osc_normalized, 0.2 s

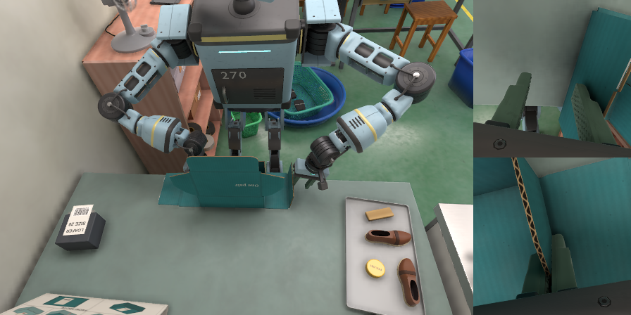R 416 -169 358, 33 1 -95, 3 -100 0, 3. L 396 205 385, 1 -28 -96, 2 -96 28, 44. Base. Camera 955 105 1280, -60 -13 -79, -10 99 -9

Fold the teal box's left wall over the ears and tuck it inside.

[0.010, -0.006, 0.019, -0.007, 0.005, -0.001, 0.99, 0.011, 0.015, 0.053, -0.013, -0.012, 0.000, 0.20, 0.003, -0.002, -0.001]
